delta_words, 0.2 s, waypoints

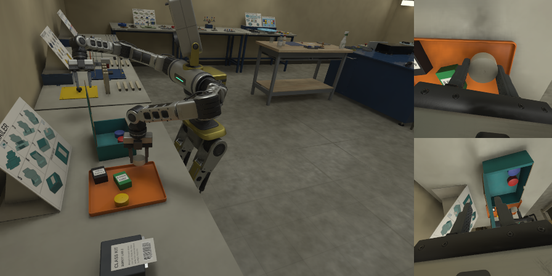R -568 462 1224, 20 87 -46, 90 2 43, 44. L -230 643 888, -1 100 0, 98 1 18, 49. Base. Camera 708, 4 50 86, 100 -9 0

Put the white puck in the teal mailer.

R right 0 L left 19 up 38 away 27 cw 9 close 5 B500500500
